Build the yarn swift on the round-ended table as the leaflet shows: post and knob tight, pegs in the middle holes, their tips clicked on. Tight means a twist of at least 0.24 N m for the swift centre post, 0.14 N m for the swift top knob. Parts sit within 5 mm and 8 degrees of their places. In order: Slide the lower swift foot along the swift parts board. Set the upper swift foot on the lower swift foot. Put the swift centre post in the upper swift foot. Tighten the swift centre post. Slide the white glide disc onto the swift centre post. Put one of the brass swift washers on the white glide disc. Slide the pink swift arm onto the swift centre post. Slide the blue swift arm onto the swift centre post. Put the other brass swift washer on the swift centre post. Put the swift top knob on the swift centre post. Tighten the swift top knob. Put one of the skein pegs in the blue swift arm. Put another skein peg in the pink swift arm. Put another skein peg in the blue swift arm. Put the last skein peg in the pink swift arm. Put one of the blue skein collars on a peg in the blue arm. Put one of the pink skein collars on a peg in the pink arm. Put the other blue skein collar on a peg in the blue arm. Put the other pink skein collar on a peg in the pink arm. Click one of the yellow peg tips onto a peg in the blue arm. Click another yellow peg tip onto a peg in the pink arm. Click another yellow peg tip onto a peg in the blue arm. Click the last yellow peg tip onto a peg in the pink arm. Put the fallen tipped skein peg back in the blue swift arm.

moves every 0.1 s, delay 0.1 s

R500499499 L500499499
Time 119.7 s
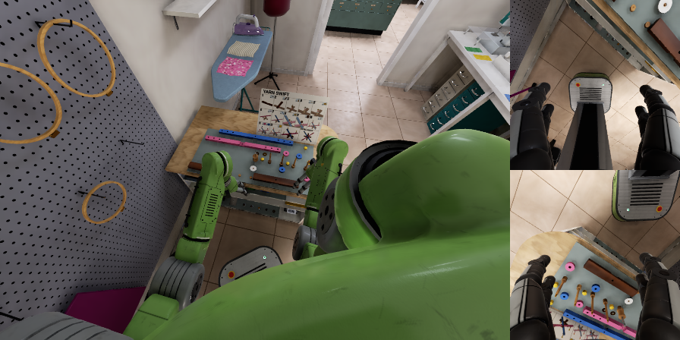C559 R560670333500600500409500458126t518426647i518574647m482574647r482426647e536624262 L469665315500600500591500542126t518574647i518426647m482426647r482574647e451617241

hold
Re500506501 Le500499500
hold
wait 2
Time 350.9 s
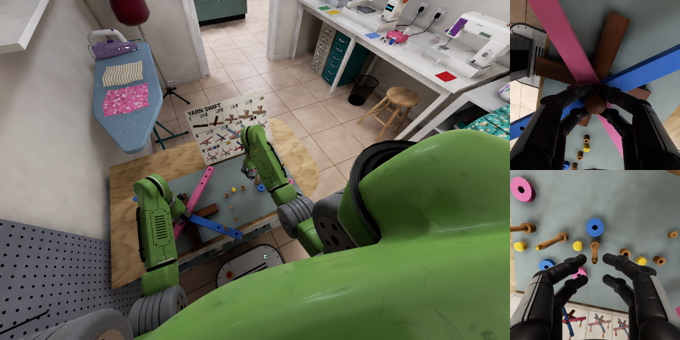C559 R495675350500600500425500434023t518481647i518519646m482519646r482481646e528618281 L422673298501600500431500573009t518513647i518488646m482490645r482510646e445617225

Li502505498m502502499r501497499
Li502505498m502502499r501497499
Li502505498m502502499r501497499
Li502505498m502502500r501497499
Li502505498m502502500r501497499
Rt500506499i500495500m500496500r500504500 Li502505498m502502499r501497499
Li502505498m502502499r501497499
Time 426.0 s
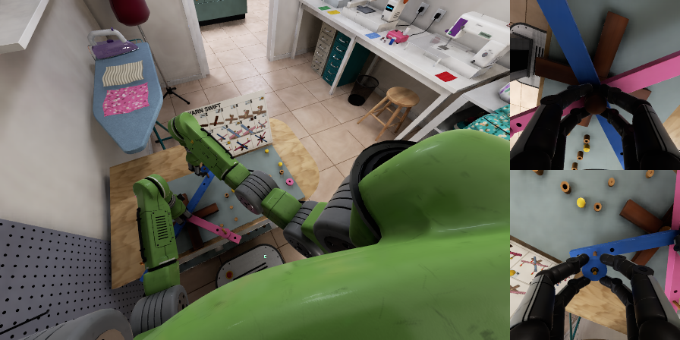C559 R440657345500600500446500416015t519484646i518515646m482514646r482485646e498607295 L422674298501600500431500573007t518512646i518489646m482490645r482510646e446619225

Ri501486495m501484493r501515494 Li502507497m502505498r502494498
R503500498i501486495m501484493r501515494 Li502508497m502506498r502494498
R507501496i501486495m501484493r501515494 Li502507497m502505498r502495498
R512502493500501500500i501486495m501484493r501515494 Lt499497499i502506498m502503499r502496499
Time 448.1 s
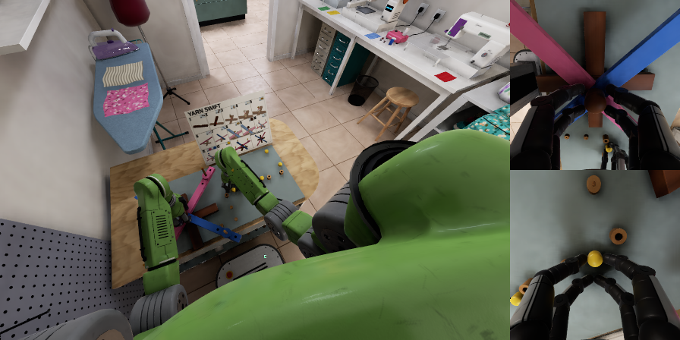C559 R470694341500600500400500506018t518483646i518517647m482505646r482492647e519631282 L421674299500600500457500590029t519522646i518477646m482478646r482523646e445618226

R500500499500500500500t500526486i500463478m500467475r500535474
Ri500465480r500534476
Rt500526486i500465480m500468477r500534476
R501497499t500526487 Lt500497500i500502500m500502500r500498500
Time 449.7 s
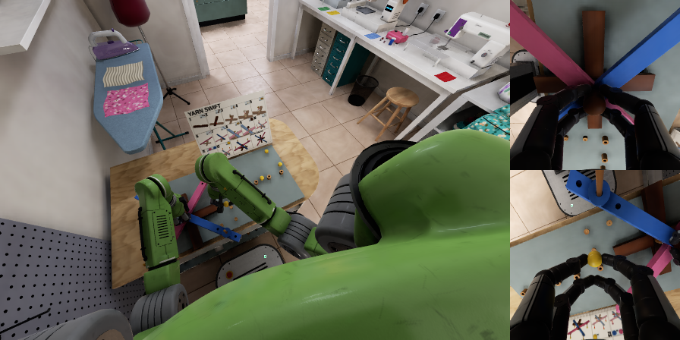C559 R467656304500600501401500488015t518485645i518515646m482503645r482494646e529621267 L421675299500600500457500590011t519513645i518486645m482486645r482513645e445619227

R497484463499496500500
R498490475499497499500
R499494485
R499498493
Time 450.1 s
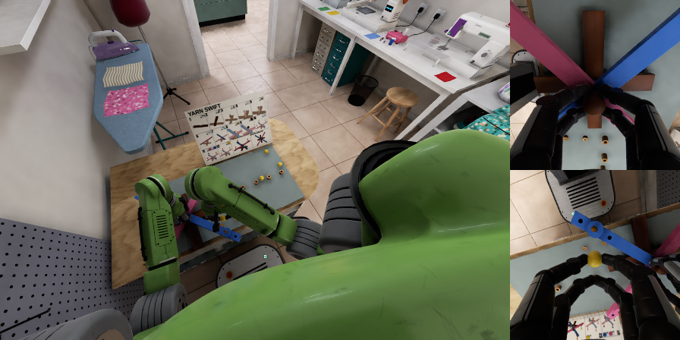C559 R466651293500600501401500483015t518485645i518515646m482503645r482494646e532617264 L421675300500600501457499590012t519514645i518486645m482485645r482515645e445619227

R499499498
R500500499
hold
hold
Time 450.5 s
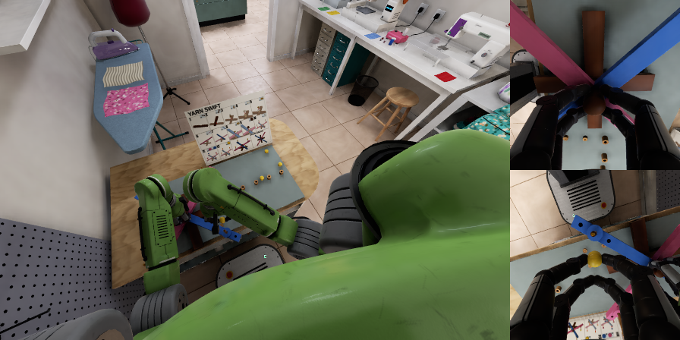C559 R466651292500600500401500483015t518485645i518515646m482503645r482494646e532616264 L421675299500600501457499590012t519514645i518486645m482485645r482515645e445619227

hold
hold
R499500501
hold
R499500501
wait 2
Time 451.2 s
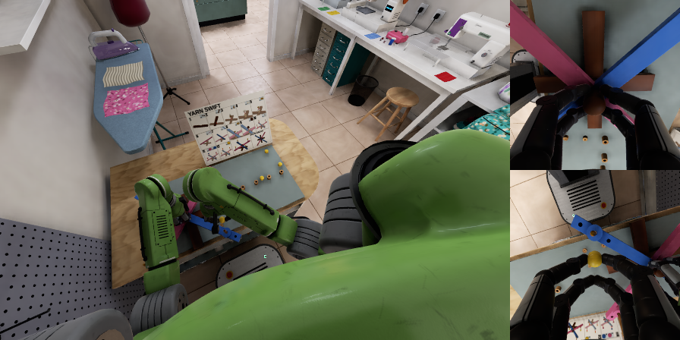C559 R466651292500600500401500483015t518485645i518515646m482503645r482494646e532616264 L421675299500600501457500590012t519514645i518486645m482485645r482515645e445619227

Re506488497
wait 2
R504501489
R508502479e515500493
R508503478e516499493
R506504483e513498495
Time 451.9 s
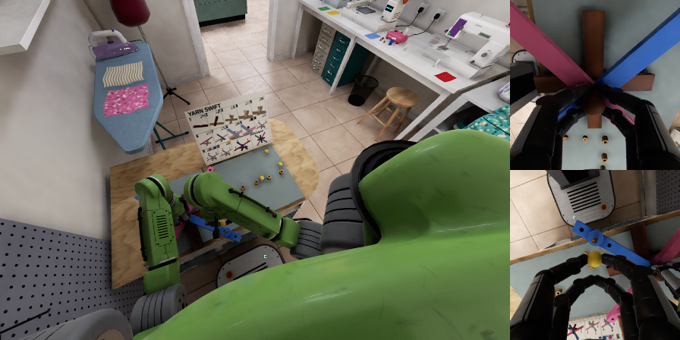C559 R468652287500600501401500483015t518485645i518515646m482503645r482494646e536617262 L421675299500600500457500590012t519514645i518486645m482485645r482515645e445619227

R503505490e508500497
R501505497499500500500e505500498
R500504500e503500499
R500504501e502500499
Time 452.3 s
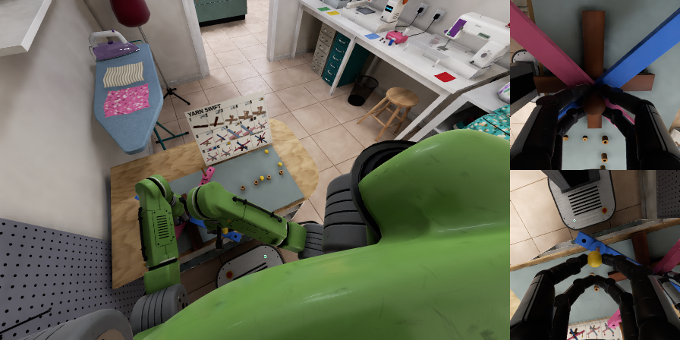C559 R469654283500600500401500483015t518485645i518515646m482503645r482494646e539617262 L421675299500600501457499590012t519514645i518486645m482485645r482515645e445619227

R498503503e499501500
R496502505e497501501
R495501506e496499501 Le500503499
R495501506e497497501 Le500504499
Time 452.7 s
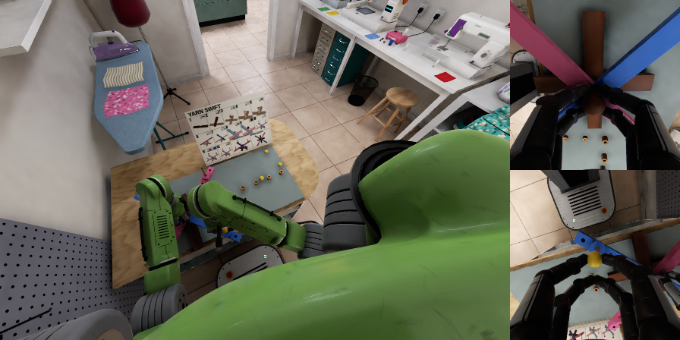C559 R468655284500600500401500483015t518485645i518515646m482503645r482494646e537617262 L421675300499600501457499590012t519513645i518485645m482484645r482515645e445619227

R496501504e498497501 Le500504499
R496501502e498498501 Le500504499
R497501502
R497501502
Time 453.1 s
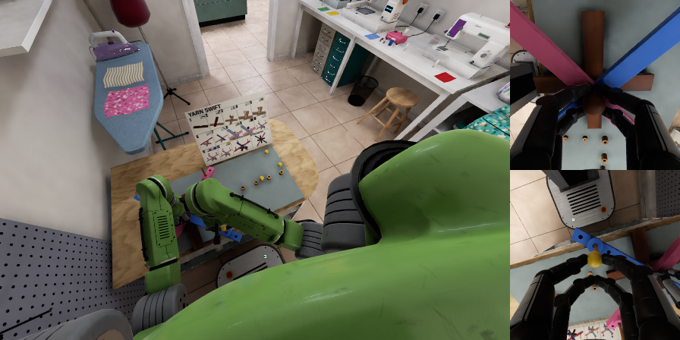C559 R467655286500600500401500483015t518485645i518515646m482503645r482494646e536615263 L421675300499600501457499590012t519513645i518485645m482484645r482515645e445620227

R496500502
R496500501
hold
hold
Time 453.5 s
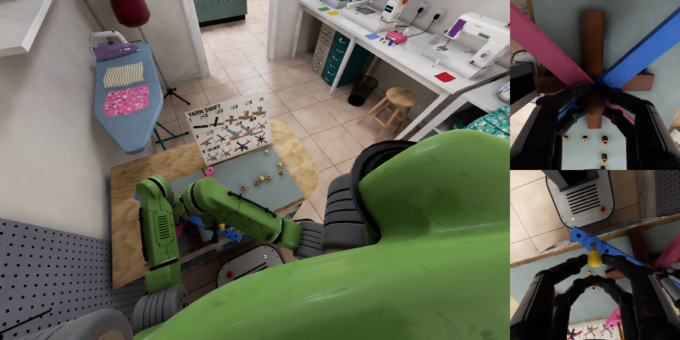C559 R466655286500600500401500483015t518485645i518515646m482503645r482494646e535615263 L421675300499600501457499590012t519513645i518485645m482484645r482515645e445620227

R501501500
R503501499
R504501499
R503500499
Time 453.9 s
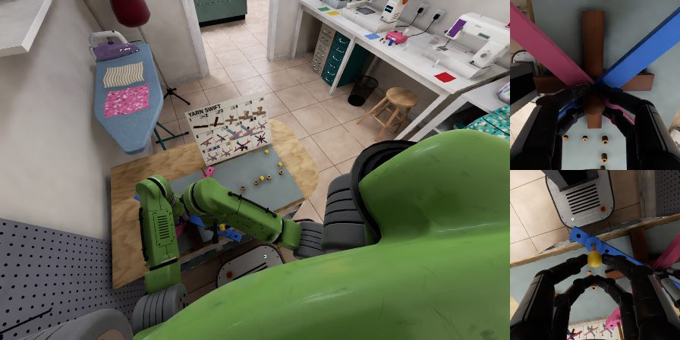C559 R466655286500600500401500483015t518485645i518515646m482503645r482494646e536616263 L421675300500600501457499590012t519513645i518485645m482484645r482515645e445620227

R502500499
hold
hold
hold
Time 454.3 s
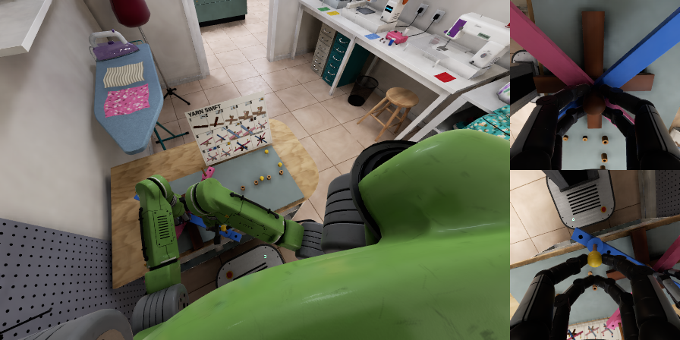C559 R467655286500600500401500483015t518485645i518515646m482503645r482494646e537616262 L421675300500600501457499590012t519513645i518485645m482484645r482515645e445620227

R499503501
R500506501
R500507500
R500507500
R500507500
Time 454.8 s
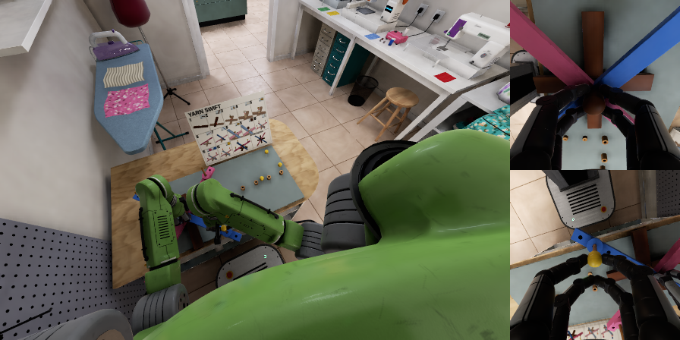C559 R467657286500600500401500483015t518485645i518515646m482503645r482494646e537617262 L421675300499600501457499590012t519513644i518485645m482482646r482516645e445620227

R500507500
R499507500 Li500497501
R500508500
R500508500 Li500498501m500501501
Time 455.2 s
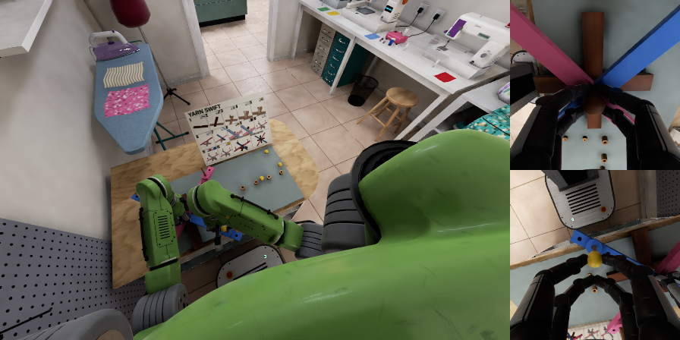C559 R467659286500600500401499483015t518485645i518515646m482503645r482494646e537618262 L421675300499600501457499590012t519512644i518484646m482482646r482516646e445620227

R500508501
hold
hold
hold
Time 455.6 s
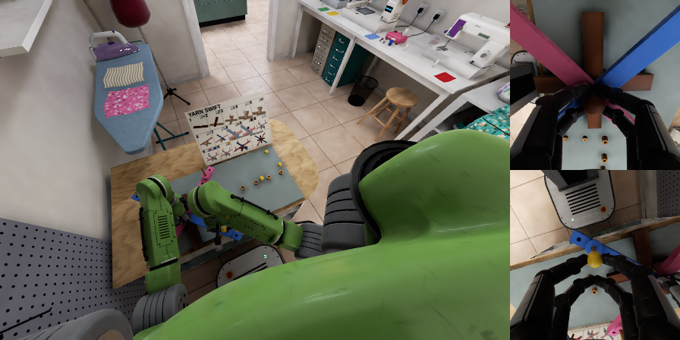C559 R467660286500600499401499483015t518485645i518515646m482503645r482494646e537619263 L421675300499600501457499590013t519513644i518484646m482482647r482517646e445620227

R501499500
R501494500
R500491500
R499490500
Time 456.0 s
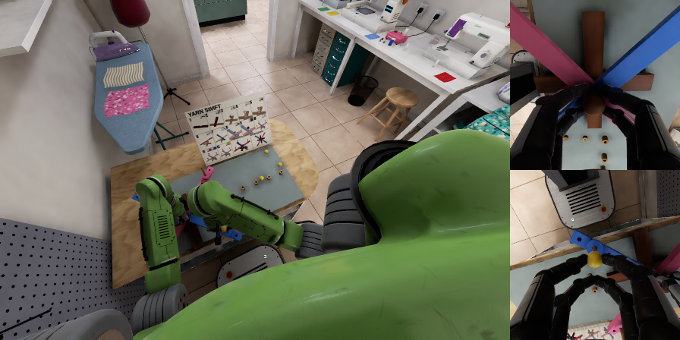C559 R467658286500600500401500483015t518485645i518515646m482503645r482494646e537617262 L421675300500600501457499590014t519514645i518484646m482483646r482518646e445620227

R500493501
hold
Lm500499500
R499500500
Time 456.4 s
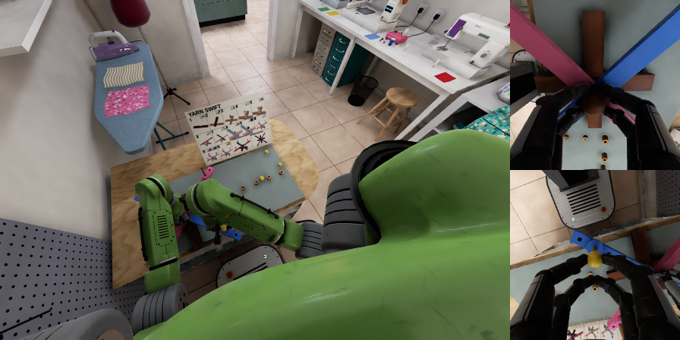C559 R467656286500600500401500483015t518485645i518515646m482503645r482494646e537616262 L421675300500600500457500590015t519516646i518484646m482483646r482518646e445620227

Rt500520491i500472487m500475484r500527484
Rt500507498i500490497m500491496r500510496
Rt500499500i500501500m500501500r500499500 L501507498
Rt500499500
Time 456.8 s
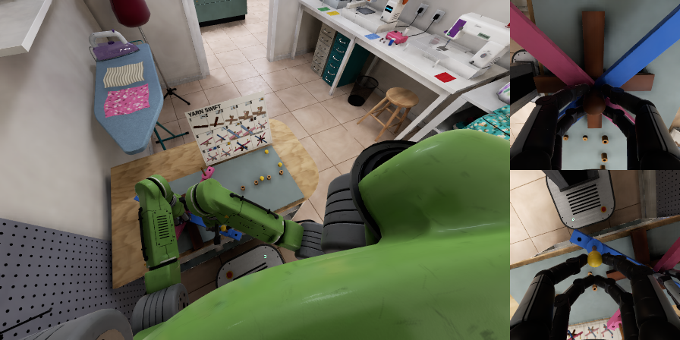C559 R467656286500600500401500483017t518483646i518517647m482505646r482493646e537616262 L421675300500600501457499590015t519516646i518484646m482483646r482518646e445620227

Rt500499499i500501499m500501499r500499499
Rt500498499i500501499m500501499r500499499
Rt500494500i500505500m500507500r500494500
Rt500492500i500508500m500515501r500486500
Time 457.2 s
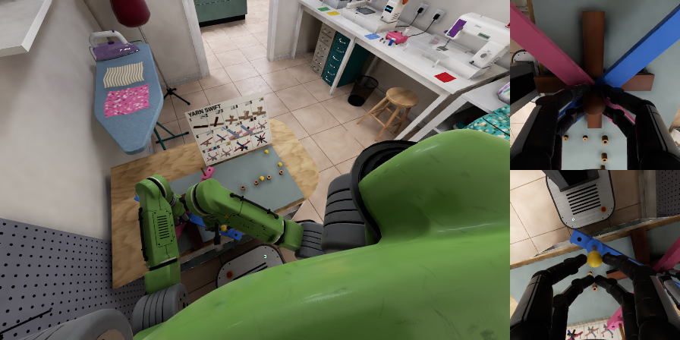C559 R467656286500600500401500483023t518480645i518519646m482507645r482490646e537616262 L421675300500600501457499590015t519516646i518484646m482483646r482518646e445620227

Rt500494501i500505501m500515502r500487501
Rt500499501i500501501m500511502
R500497501t500502501m500506501
R500486501i500499500
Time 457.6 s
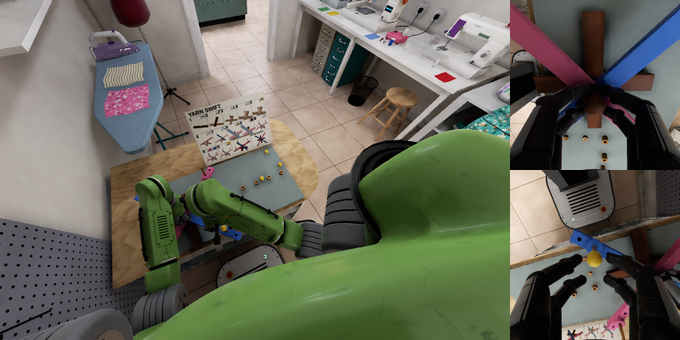C559 R467655286500600500401500483032t518475647i518524647m482522647r482477647e536616262 L421675300500600501457499590015t519516646i518484646m482483646r482518646e445620227

R502477504500498500500
R509477517500492500500
R516485532500487500500e500492500
R520499542500484500500e498502501
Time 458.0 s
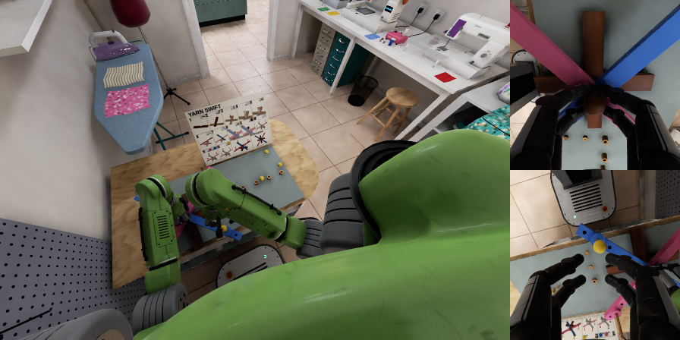C559 R471647293499600500404499473031t518477647i518523647m482523647r482477647e537610263 L421675300500600501457499590015t519516646i518484645m482483646r482518646e445620227

R522509547501483500500e497507502 Le501500498
R524514549501483499500
R524515550501483499500
R524515549501482499500
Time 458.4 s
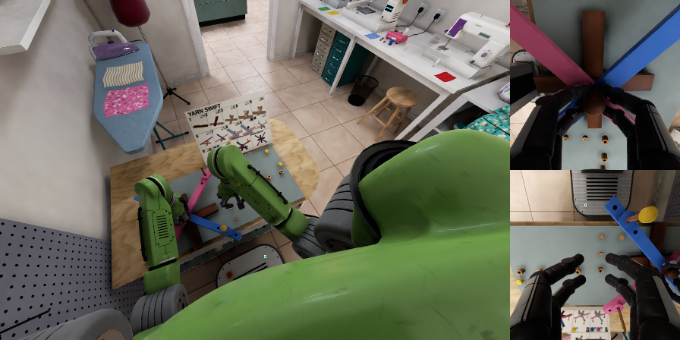C559 R480651312499600499413499450031t518477647i518523647m482523647r482477647e535612264 L421675299500600501457499590015t519516646i518484645m482483646r482518646e445619227

R523514549501482500500
R523515549501483500500
R524515550502483500500
R524517549502483499500
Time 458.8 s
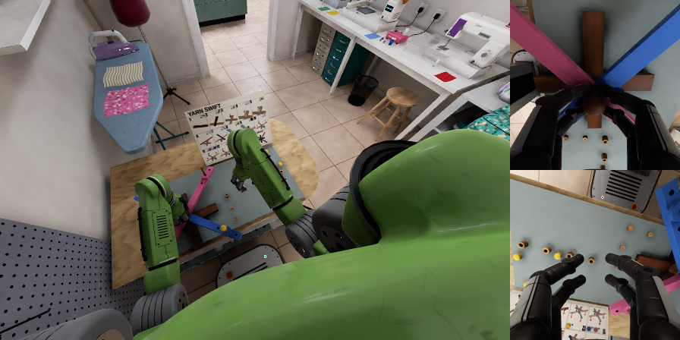C559 R490657333499600499428499430031t518477647i518523647m482523647r482477647e531612271 L421675299500600501457499590015t519516646i518484645m482483646r482518646e445619227

R522521547501483499500
R520528543501482500500
R518535538502482500500
R513541528502484500500
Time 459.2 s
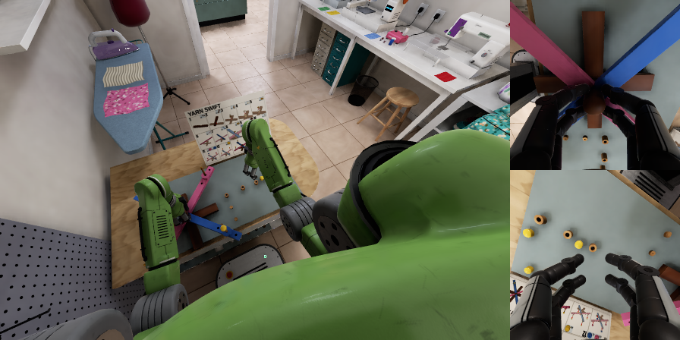C559 R499668351500600499448499414031t518477647i518523647m482523647r482477647e528615281 L421675299500600501457499590016t519516646i518484645m482483646r482518646e445619226

R508542518502485500500
R504535509502488500500
R501524504501492500500
R500514501501496500500
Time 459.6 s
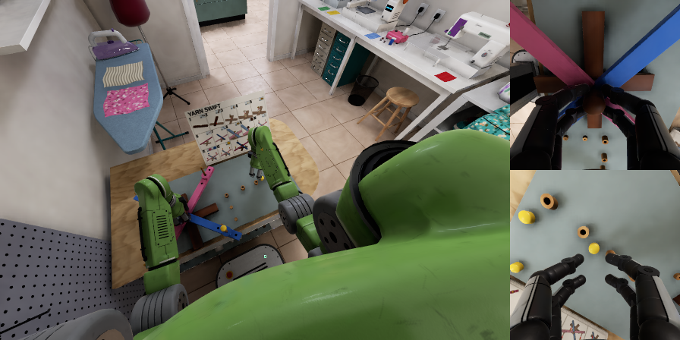C559 R501683356500600499464499407031t518477647i518523647m482523647r482477647e528619284 L421675299500600500457499590016t519516646i518484646m482483646r482518646e445619226

R500507500
hold
hold
R499501500
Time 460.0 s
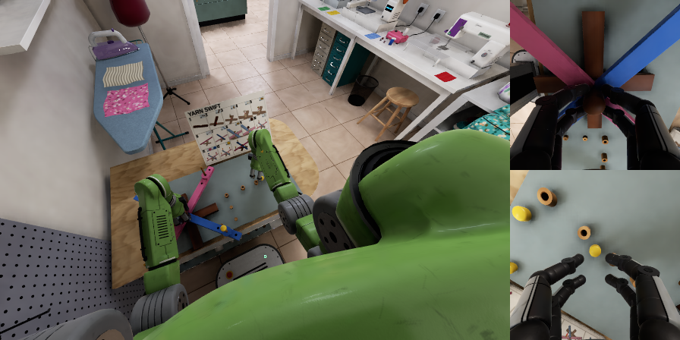C559 R501684356500600500465500406031t518477647i518523647m482523647r482477647e528620284 L421675299500600500457499590016t519516646i518484646m482483646r482518646e445619226

R499511500
R499520499
R500522499
R500517500
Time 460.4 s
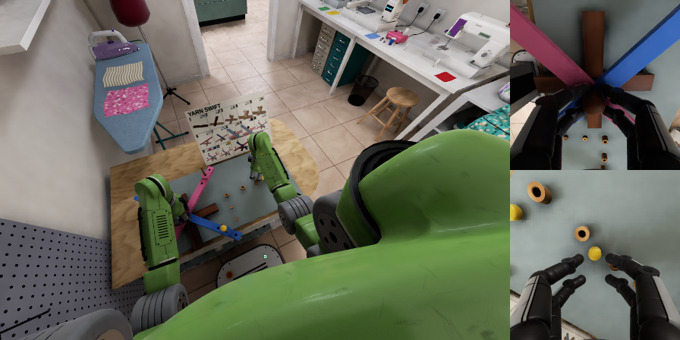C559 R501691356500600500465500406031t518477647i518523647m482523647r482477647e528622284 L421674299500600500457499590016t519516646i518484646m482483646r482518646e445619226

R500511500
R499506500
R499502499
hold
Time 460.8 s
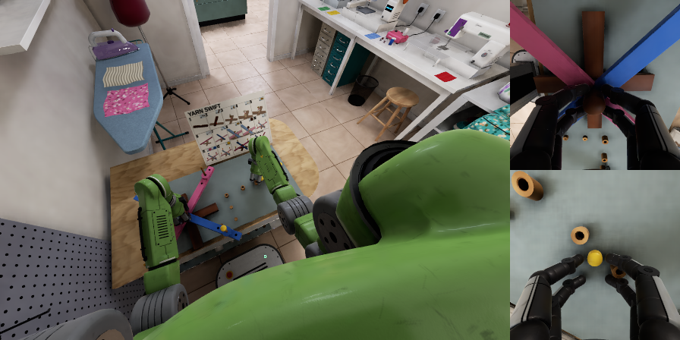C559 R501694356500600500465500406031t518477647i518523647m482523647r482477647e528623284 L421675299500600501457499590016t519516646i518484645m482483646r482518646e445619227

hold
R500500500
Rt500503500i500497500m500497500r500503500
Rt500505500i500495500m500495500r500505500
Rt500505500i500495500r500505500
Rt500505500i500495500m500494500r500505500
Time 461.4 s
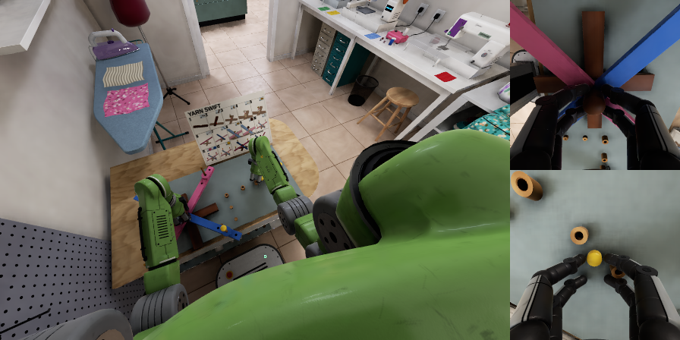C559 R501694356500600500465500406022t518481647i518519647m482520647r482481647e528623284 L421675299500600501457499590016t519516646i518484645m482483646r482518646e445619227

Rt500505500i500495500m500494500r500505500
Rt500501500i500498500m500494500r500505500
Ri500499500m500494500r500505500
Rm500494500r500505500
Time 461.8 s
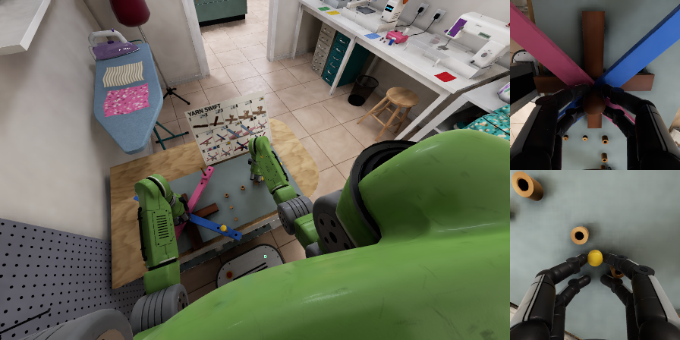C559 R501694356500600500465500406020t518483647i518518647m482514647r482487647e528623284 L421675299500600501457499590016t519516646i518484645m482483646r482518646e445619227

Rm500494500r500505500
Rm500494500r500505500
Rm500494500r500506500
Rt500503499i500497499m500498499r500502499
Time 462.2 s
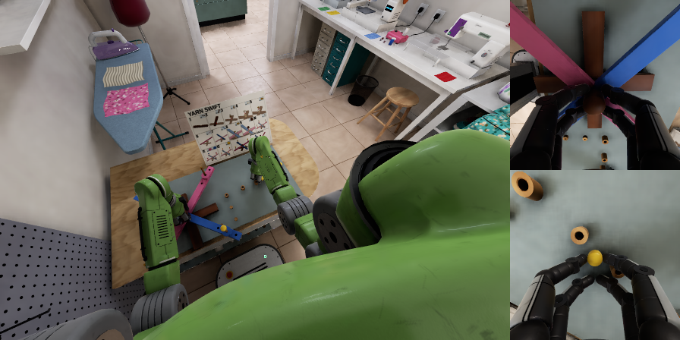C559 R501694356500600500465500406020t518482647i518518647m482507647r482492647e528623284 L421675299500600501457499590016t519516646i518484645m482483646r482518646e445619227

Rt500512495i500483493m500485492r500514492
Rt500522490i500469485m500472482r500527483
Rt500527485i500462477m500465475r500534476
Rt500521490i500470485m500473483r500526484
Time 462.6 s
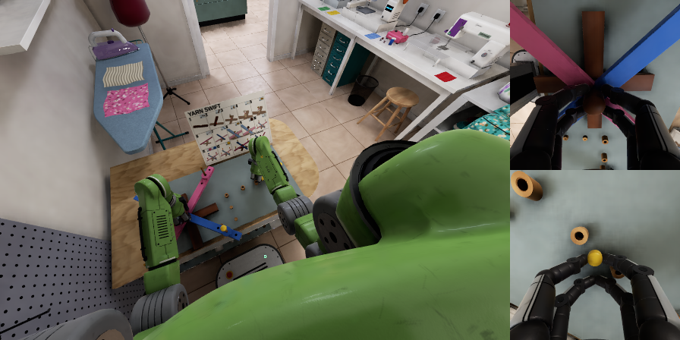C559 R501694356500600500465500406015t518485646i518516646m482505645r482495645e528623284 L421674299500600500457499590016t519516646i518484645m482483646r482518646e445619226

Rt500514494i500479491m500482490r500517491
Rt500511496i500482493m500485492r500514493
hold
R500498500
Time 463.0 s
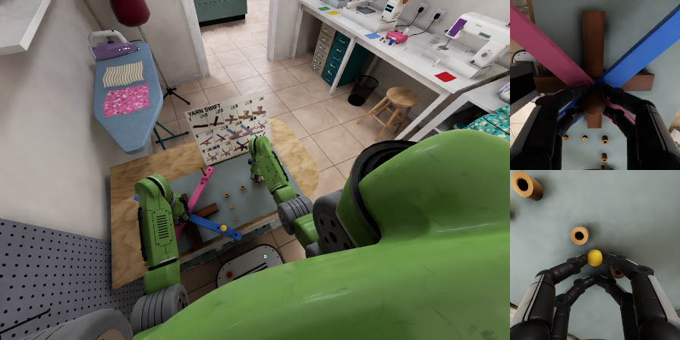C559 R501694356500600500465500406016t518484646i518516646m482505646r482494645e528623284 L421675299500600501457499590016t519516646i518484645m482483646r482518646e445619226

R500488500e500493499 Le500503499
R499475500
R494461499
R489454498t500514494i500480491m500483490r500517491
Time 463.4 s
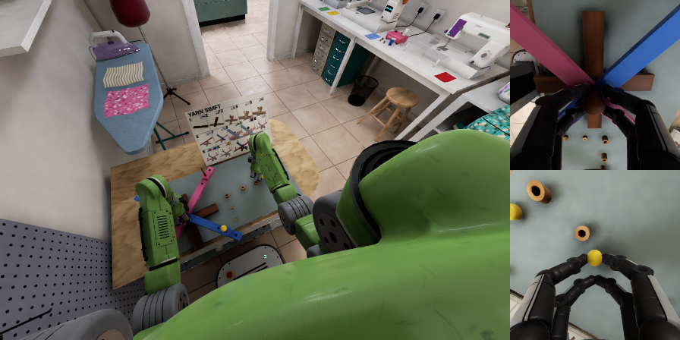C559 R500685356500600500465500406016t518484647i518516646m482505646r482494645e528620284 L421675299500600500457500590016t519516646i518484645m482483646r482518646e445620226

R480452498t500517493i500476489m500479488r500520489
R471455498t500519491i500473486m500476485r500524486
R462461498t500522489i500469484m500473483r500527483
R455468498t500524488i500466482m500470480r500530481
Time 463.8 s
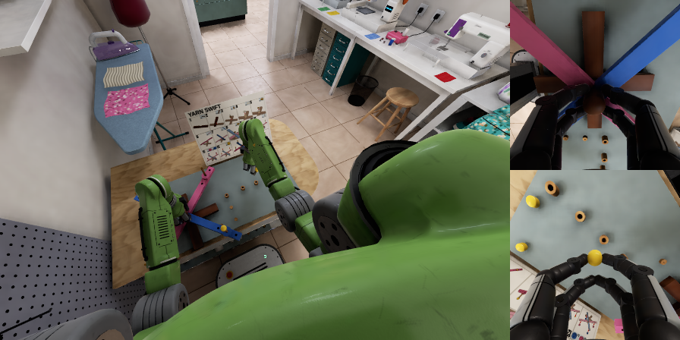C559 R489667355500600501465501406015t518485646i518516646m482505645r482495645e524614287 L421675299500600501457499590016t519516646i518484645m482483646r482518646e445620227

R451475497t500522489i500468483m500471481r500528482
R449479496t500520491i500471486m500475485r500525486
R448481496t500516493i500477489m500480488r500519489
R448481496t500513495i500480492m500483491r500516492
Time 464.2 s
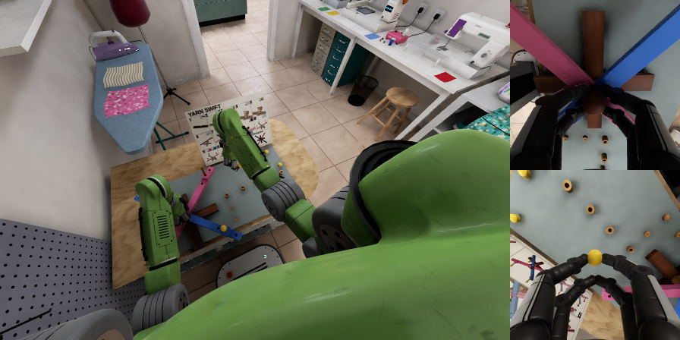C559 R468658353501600500465500406015t518485646i518516646m482505645r482495645e513608293 L421675299500600500457499590016t519516646i518484645m482483646r482518646e445620226

R448482497t500516493i500476489m500479488r500520489
R448482497t500519491i500473487m500476486r500523486
R448482496t500522489i500470484m500473482r500527483e468480512 Le500503499
R448484496t500524488i500466482m500470480r500529481e466480511
